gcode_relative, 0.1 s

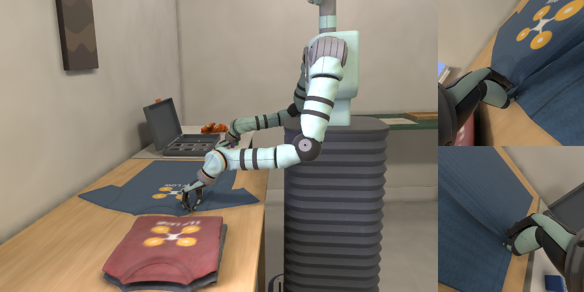R 471 -312 13, 0 0 -100, 100 0 0, 2, tips 14 34 102, 19 49 104, 3 49 104. L 472 303 13, 0 0 -100, -100 0 0, 0, tips 13 -37 102, 18 -50 104, 3 -50 104. Base. Camera 169 1519 517, 16 -96 -22, -99 -16 -3

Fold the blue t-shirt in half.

T1 G91 G1 X0.0 Y0.0 Z0.0 A0.0 B0.0 C0.0 S0.0
T2 G91 G1 X0.0 Y0.0 Z0.0 A0.0 B0.0 C0.0 S0.0
